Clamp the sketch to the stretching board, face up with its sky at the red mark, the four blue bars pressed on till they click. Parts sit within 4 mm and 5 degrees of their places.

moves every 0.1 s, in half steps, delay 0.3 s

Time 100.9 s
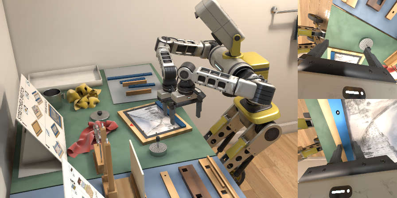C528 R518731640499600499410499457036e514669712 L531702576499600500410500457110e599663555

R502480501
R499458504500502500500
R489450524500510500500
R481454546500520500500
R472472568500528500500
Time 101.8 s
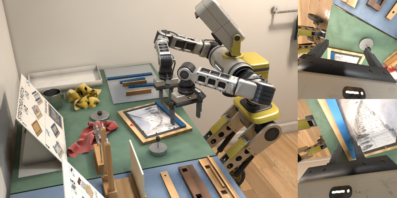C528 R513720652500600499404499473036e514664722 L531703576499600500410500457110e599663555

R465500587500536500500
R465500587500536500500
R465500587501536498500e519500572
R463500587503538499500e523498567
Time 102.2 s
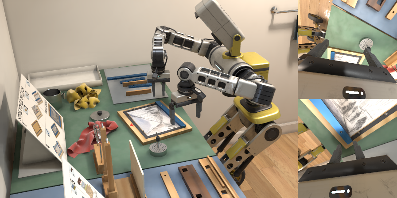C528 R504720671500600500400500501036e513664740 L531703576499600501410500457110e599663555

R463500587502538501500
R465500587500536500500
R465500587500536500500
R463500587502536501500
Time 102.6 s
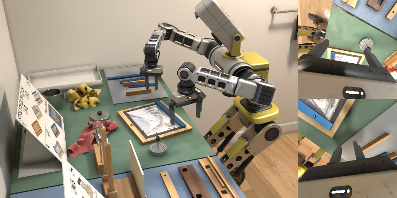C528 R496720690500600500404500529036e517664757 L531703576499600500410500457110e599663555

R463500587502536501500
R465500587500536500500
R463500587500536500500e528506540
R464500585502536501500
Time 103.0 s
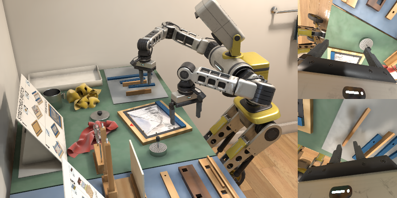C528 R488720709500600500416500554036e522667770 L531703576499600500410500457110e599663555

R466500585502536501500
R465500587500536500500
R465502587500536500500
R465502587500536500500
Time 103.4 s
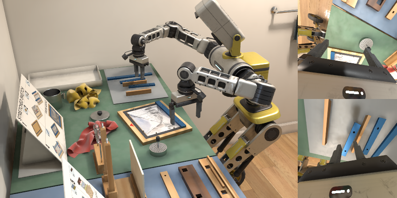C528 R479720728500600500434500575036e528669779 L531703576499600500410500457110e599663555

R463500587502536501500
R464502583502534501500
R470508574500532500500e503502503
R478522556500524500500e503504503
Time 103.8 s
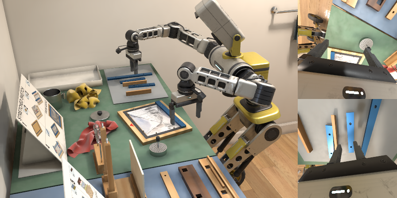C528 R471721747500600499458501591036e532672785 L531703576499600500410500457110e599663555

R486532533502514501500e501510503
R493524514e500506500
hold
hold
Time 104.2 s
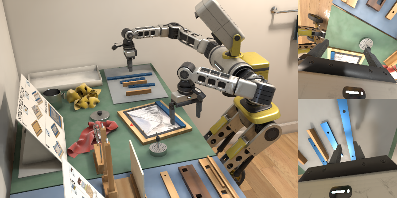C528 R465724761500600500477501597036e532673785 L531702576499600500410500457110e599663555

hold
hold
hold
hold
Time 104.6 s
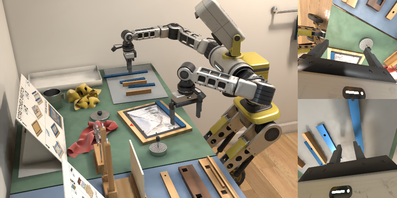C528 R464726762500600500479500598036e532673785 L531703576499600500410500457110e599663555

R492500512
R482500526500498500500
R475500534500496500500
R474500537
R475500534500498500500
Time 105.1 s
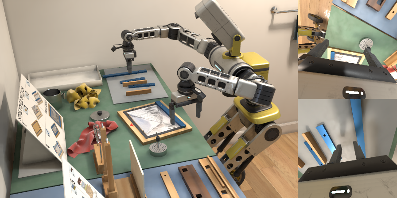C528 R463726763500600500478500598036e532674785 L531703576499600500410500457110e599663555

R479500529500496500500
R488500517
hold
hold
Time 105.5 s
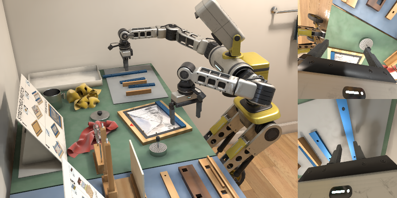C528 R458726770500600500476500597036e529674782 L531703576499600500410500457110e599663555

hold
R499514502
R500526500
R500534500
R498534499
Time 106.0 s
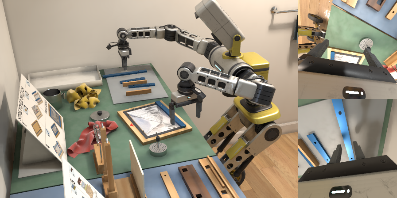C528 R456726772500600500475500597036e528674781 L531703576499600500410500457110e599663555

R500528500
R500518500
R500508500
hold
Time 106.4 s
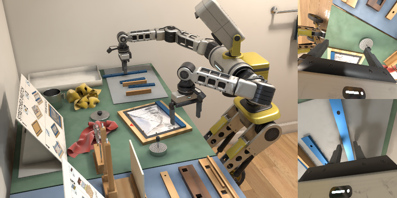C528 R456733772500600500475500597036e527677781 L531703576499600500410500457110e599663555

hold
R500500500500500500464
hold
hold
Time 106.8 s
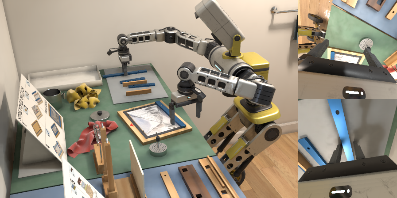C528 R456735772500600500475500597036e527678781 L531703576500600500410500457110e599663555

hold
R500488500
R500466500
R501442498
R501424498
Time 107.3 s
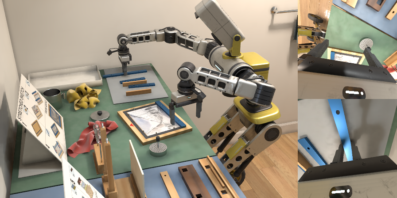C528 R456735772500600500475500597023e527678781 L531703576499600500410500457110e599663555

R499420491500504500500
R500426475500510500500
R504446453500518500500
R506474430500528500500
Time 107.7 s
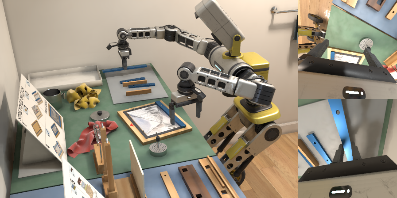C528 R456724772500600500475500597023e528674780 L531703576500600500410500457110e599663555

R505494415500534500500e493484485
R504500410500536500500
R505500413500536500500
R505500413498536499500
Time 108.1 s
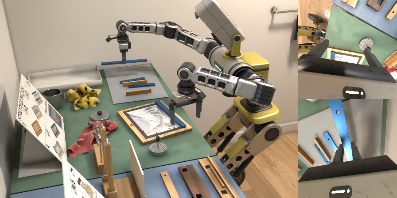C528 R457712763500600500489500599023e527669778 L531703576500600500410500457110e599663555

R506498411498536499500
R506498411500536500500
R505500413500536500500
R505500413500536500500
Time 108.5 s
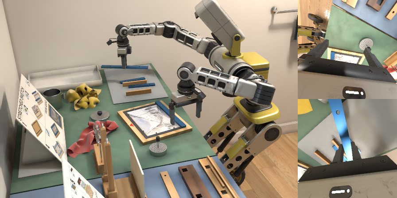C528 R459713743500600500516500599023e524667773 L531703576500600500410500457110e599663555

R505500413500536500500
R505498413500536500500e482486449
R505498413499534502500e481484445
R506498411499534502500
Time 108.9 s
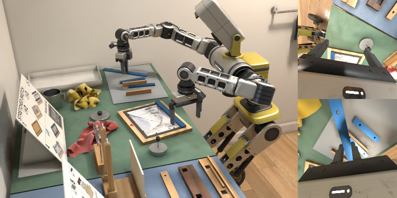C528 R460713724500600500543500590023e519665764 L531703576500600500410500457110e599663555

R505498413498536499500
R503498412498536499500
R505500413500536500500
R506500411500536500500
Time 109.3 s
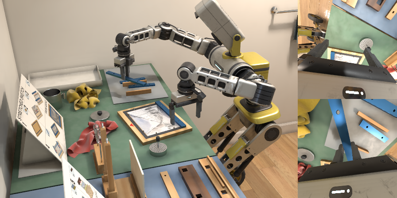C528 R462713704500600500565500576023e516662752 L531703576500600500410500457110e599663555

R505498413500536500500
R505498413500536500500
R505500413499534502500
R505500413499534502500
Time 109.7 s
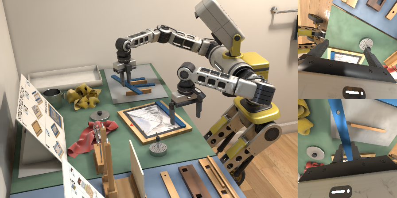C528 R464713685500600500584500555023e514662737 L531703576500600500410500457110e599663555

R504514423500532500500
R504538442500524500500
R502552465500514500500
R501552485
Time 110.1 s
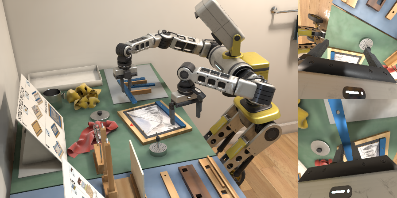C528 R465713666500600500595500530023e515664718 L531703576500600500410500457110e599663555

R501538498
R499518502
hold
hold
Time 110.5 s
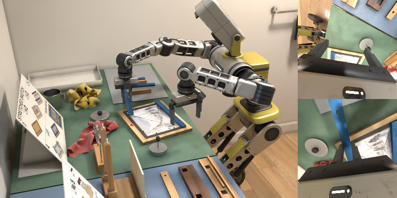C528 R466722657501600500598499518023e515670709 L531703576500600500410500457110e599663555

hold
B499500505
B499500518
L503500499 B500500535
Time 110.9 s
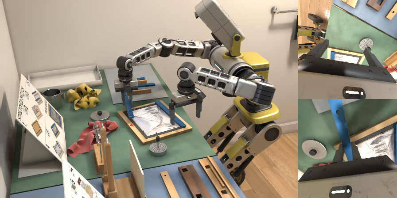C528 R466725657500600500598500518023e515671710 L531703576500600500410500457110e599663555

R501498496 B500500550
B500500559
L503500499 B500500560
B500500553
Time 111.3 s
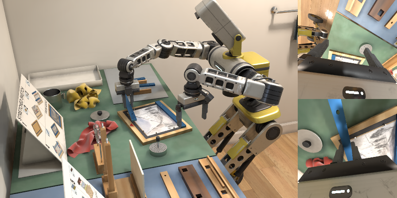C528 R468725647501600500597500526023e514671705 L539703571500600500413500451110e606663555

B500500539
L497498501 B500500522
hold
R499498504 L497500501
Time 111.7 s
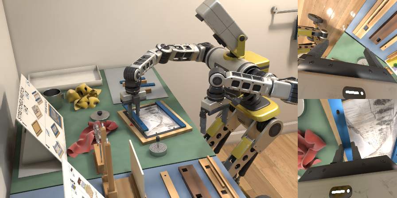C528 R477725623500600500591499542023e511671688 L560703561499600500423500437110e629663556

R499498502
hold
L500500500
hold
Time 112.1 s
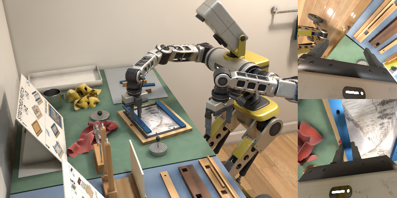C528 R478725621500600500590500544023e511671684 L562703560499600500424500435110e633663557

hold
R499506502
R497514503500502500500
R496518505
R499518504
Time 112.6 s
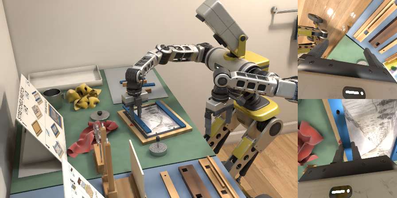C528 R478725620500600500590500544023e511671684 L562703560499600500424500435110e633663557

R499518502
R500518500
R500518500
R500518500
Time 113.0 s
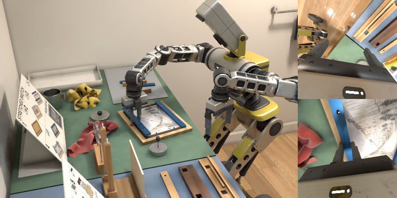C528 R477728621500600500590500543023e510672685 L562703560499600500424500435110e633663557

R500522500
R500528500
R500530500
R500528500
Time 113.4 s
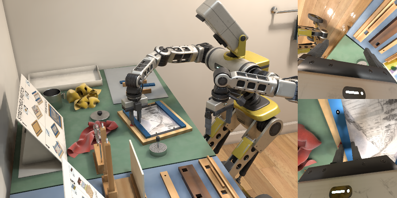C528 R477731621500600500590500543023e510674685 L562702560499600500424500435110e633663557

R502516501
R502506501
R502498501
R500490500
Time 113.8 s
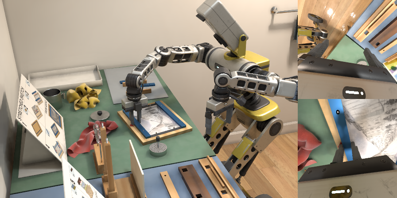C528 R477732621500600500590500543023e509674685 L562702560499600500424499435110e633663557

hold
hold
hold
hold
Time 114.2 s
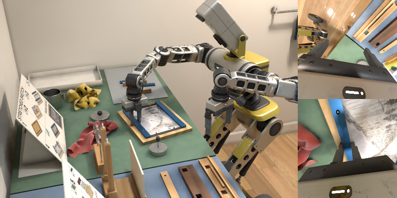C528 R477732621500600500590500543023e509673686 L562703560499600500424500435110e633663557

R502496501
R502502501500502500512
hold
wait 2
R499500502
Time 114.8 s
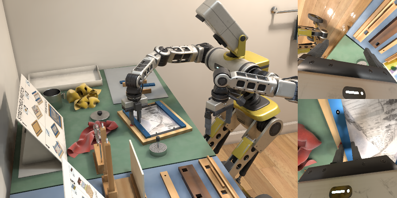C528 R477732621500600500590500543028e509673686 L562703560499600500424500435110e633663557

R499480502
R501458504501498498500
R500450525500490500500
R498456554500482500500
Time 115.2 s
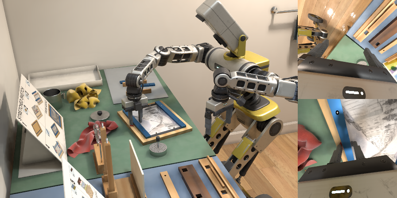C528 R477731621500600500591500542035e509673686 L562703560499600500424500435110e633663557

R494472583500474500500
R495490598501466498500
R496500607501464498500
R496502609500464500500
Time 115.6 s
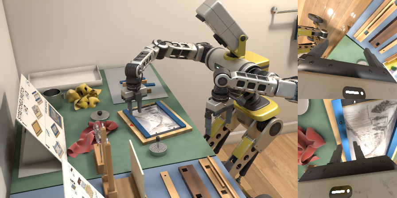C528 R477721629500600500586500551035e507667693 L562703560499600500424500435110e633663557

R496500607500464500500
R494500606501466498500
R494500606501466498500
R496502607503464499500
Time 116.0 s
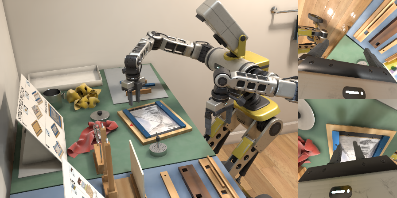C528 R475720653500600500569500572035e501664717 L562703560499600500424500435110e633663557

R496500607502464501500e521506592
R494500606500466500500e526506588
R494500606501466498500e530516585
R496502607503464499500
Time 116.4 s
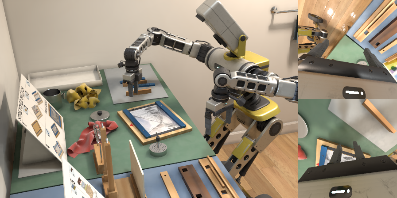C528 R474720676500600500548500588035e501665740 L562703560499600500424500435110e633663557

R496500607500464500500
R494500606500466500500
R494500606502466501500
R495500604502464501500
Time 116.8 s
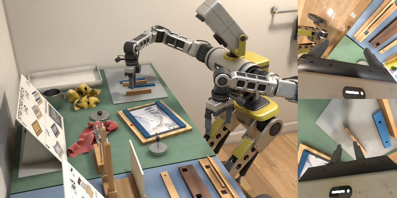C528 R472720699500600500522500597035e507668759 L562703560499600500424500435110e633663557

R495498604501464498500
R495500604501466498500
R496504601500466500500
R497510592502470501500
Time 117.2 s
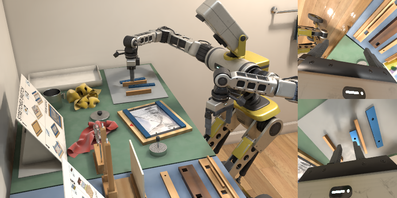C528 R470720723500600500496500600035e517675774 L562703560499600500424500435110e633663557

R498522567502478501500
R497532537500486500500
R498522516
R501508504
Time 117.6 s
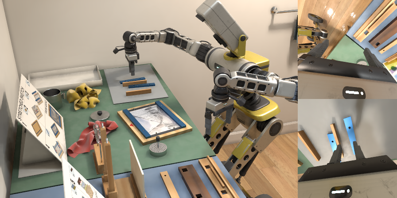C528 R469722744500600500473500596035e525681784 L562703560499600500424500435110e633663557

R500500500
hold
hold
R500500500
hold
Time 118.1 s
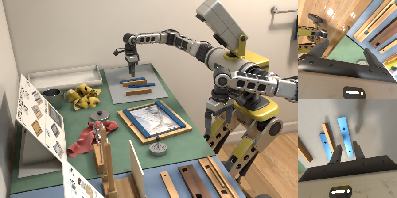C528 R468726747500600500469500595035e528683786 L562703560499600500424500435110e633663557

R498500499
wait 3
R503514499
R503528499
R502534501
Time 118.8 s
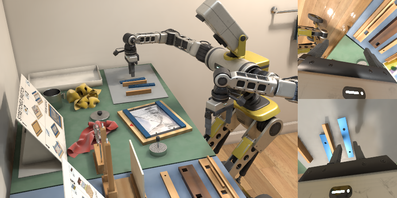C528 R468726747500600500469500595035e528683786 L562703560499600500424500435110e633663557

R502534501
R500528500
R500518500
R500508500
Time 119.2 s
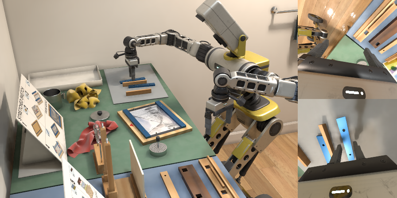C528 R469731747500600500469500595035e528684786 L562703560499600500424500435110e633663557

hold
hold
R500500500500500500465
hold
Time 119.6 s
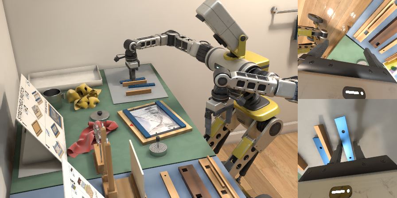C528 R469735747500600500469500595035e529685786 L562703560499600500424500435110e633663557

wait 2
R500496500
R500478500
R499456496
R504444478500498500500
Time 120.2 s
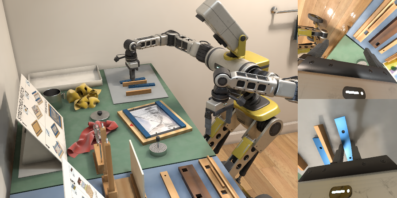C528 R469735747500600500469500595023e529685786 L562703560499600500424500435110e633663557

R507444456
R511464427501496498500e471470475
R514488405501496498500e464466468
R515498397500496500500
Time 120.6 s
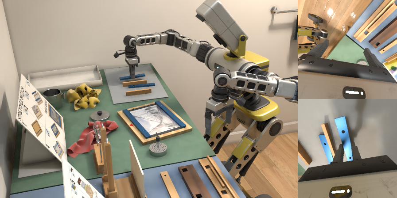C528 R469727745500600500469500595023e527684785 L562703560499600500424500435110e633663557

R516500395500496500500
R516500395500494500500
R516500395
R516500395497496501500
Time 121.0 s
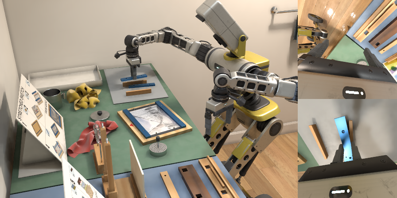C528 R472722726501600501466500594023e520677779 L562703560499600500424500435110e633663557

R516500395497496501500e461474435
R518500396498496499500e462474427
R515500397500494500500e466474422
R515500397
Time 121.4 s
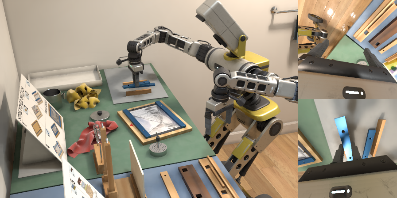C528 R476722703500600501463499593023e511672766 L562703560499600500424500435110e633663557

R515500397500496500500
R516500400498496499500
R515504410498496499500
R509516433499496502500
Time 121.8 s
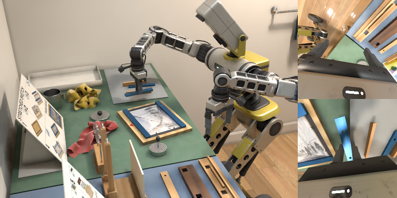C528 R480723680500600501460499592023e503666748 L562703560499600500424500435110e633663557

R506526460
R502520482
hold
hold
